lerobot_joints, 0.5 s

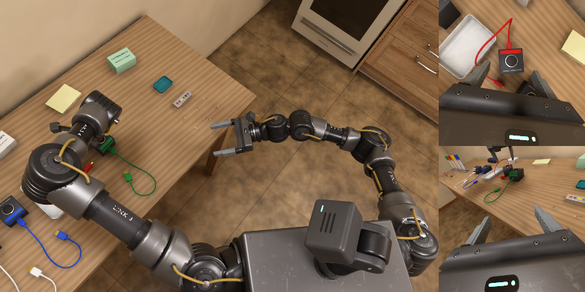R joints 68 17 -84 93 -24 6 -115, 514 143 97, 0 94 -34, 100 0 0, 92. L joints 120 56 -138 96 -77 -13 20, 507 602 97, 12 47 -87, 96 -28 -2, 88. Torso joints 657. Camera -19 357 1172, 42 -19 -89, -12 -98 15
{"right_j1.pos": 68.5, "right_j2.pos": 16.8, "right_j3.pos": -84.4, "right_j4.pos": 92.8, "right_j5.pos": -24.1, "right_j6.pos": 6.0, "right_j7.pos": -114.7, "right_grip.pos": 83, "left_j1.pos": 120.1, "left_j2.pos": 55.8, "left_j3.pos": -138.4, "left_j4.pos": 95.8, "left_j5.pos": -76.6, "left_j6.pos": -13.1, "left_j7.pos": 19.6, "left_grip.pos": 80, "t1.pos": 656.8}

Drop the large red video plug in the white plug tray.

{"right_j1.pos": 68.4, "right_j2.pos": 16.9, "right_j3.pos": -84.4, "right_j4.pos": 92.8, "right_j5.pos": -24.1, "right_j6.pos": 6.0, "right_j7.pos": -114.7, "right_grip.pos": 83, "left_j1.pos": 122.7, "left_j2.pos": 73.4, "left_j3.pos": -130.2, "left_j4.pos": 105.9, "left_j5.pos": -70.3, "left_j6.pos": -18.8, "left_j7.pos": -27.7, "left_grip.pos": 67, "t1.pos": 657.5}
